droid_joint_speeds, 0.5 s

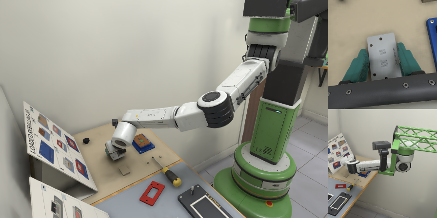R joints -9 77 106 79 71 37 44, 845 -388 28, -10 -66 -74, -99 16 0, 55. Torso joints 471. Base. Camera 1189 316 630, -61 -64 -47, -71 70 -3

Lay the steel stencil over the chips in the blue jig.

[-0.11, 0.19, 0.08, 0.35, 0.07, -0.10, -0.27, 0.48, 0.000, 0.000, 0.000, 0.000]
